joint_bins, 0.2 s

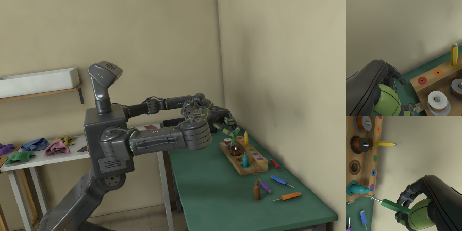R joints 100 36 -92 117 37 -90 29, 548 -150 196, 48 -61 -63, 82 58 7, 13, tips 15 32 124, 24 59 126, 7 60 125, -10 42 56, -22 41 51. L joints 78 43 -73 78 -101 46 -153, 654 175 104, 10 -37 -92, -97 19 -18, 25, tips 15 -19 124, 15 -75 125, 6 -43 74, -10 -40 66, -21 -39 60. Torso joints 278. Base. Camera 55 -1254 663, 20 94 -29, 96 -24 -12

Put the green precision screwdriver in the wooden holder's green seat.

128 125 122 126 118 144 109 1 128 128 128 128 128 128 128 128 128 128 128 128 128 128 128 128 128 128 128 128 128 128 66 128 128 128 128 128 128 128 128 128 128 128 128 128 128 128 128 128 128 128
